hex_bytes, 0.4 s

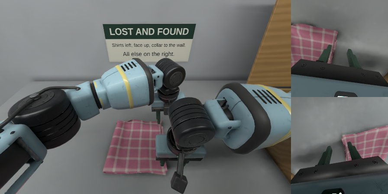R 80 404 182, -1 100 10, -100 -1 1, 50. L 82 404 342, 7 100 0, 100 -7 -2, 50. Base. Head 0 40. Camera 468, 0 64 77, 100 0 0

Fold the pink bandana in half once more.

7F487191D7B589680B8AB7EF78F9058E27DF81B8AD800800800800800
